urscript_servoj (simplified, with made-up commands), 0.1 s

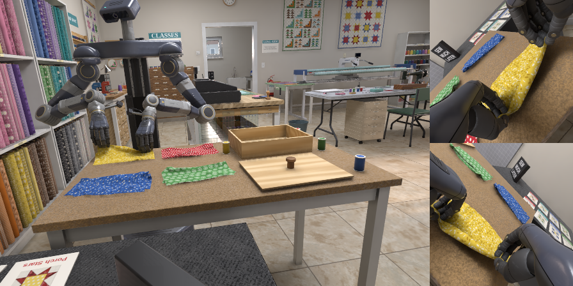R joints 79 45 -126 135 5 -75 51, 339 -116 61, 7 2 -100, 96 26 7, 0, tips 16 42 122, 21 56 124, 4 56 124, -12 53 122, -27 55 109. L joints 67 29 -128 124 -9 -81 54, 329 42 16, 3 -1 -100, -97 25 -3, 0, tips 16 -42 122, 21 -56 124, 4 -57 125, -12 -54 121, -28 -56 109. Torso joints 563. Base. Camera 1497 207 360, -95 14 -28, 16 99 -5
right: servoj([1.3830, 0.7892, -2.1907, 2.3633, 0.0811, -1.3140, 0.8831])
right: rq_move(255)
right: set_thumb([0.016, 0.042, 0.122])
right: set_index([0.021, 0.056, 0.124])
right: set_middle([0.004, 0.056, 0.124])
right: set_ring([-0.012, 0.053, 0.122])
right: set_little([-0.027, 0.055, 0.109])
left: servoj([1.1725, 0.5014, -2.2270, 2.1680, -0.1485, -1.4202, 0.9379])
left: rq_move(255)
left: set_thumb([0.016, -0.042, 0.122])
left: set_index([0.021, -0.056, 0.124])
left: set_middle([0.004, -0.057, 0.125])
left: set_ring([-0.012, -0.054, 0.121])
left: set_little([-0.028, -0.056, 0.109])
set_torso([0.563])
set_base([0.000, 0.000, 0.0000])

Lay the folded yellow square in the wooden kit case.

right: rq_move(254)
right: set_thumb([0.016, 0.045, 0.121])
right: set_index([0.021, 0.053, 0.123])
right: set_middle([0.004, 0.057, 0.124])
right: set_little([-0.028, 0.055, 0.109])
left: servoj([1.1741, 0.5040, -2.2235, 2.1746, -0.1451, -1.4207, 0.9358])
left: rq_move(254)
left: set_thumb([0.016, -0.045, 0.121])
left: set_index([0.021, -0.054, 0.124])
left: set_ring([-0.013, -0.054, 0.121])
set_base([0.000, 0.000, -0.0003])
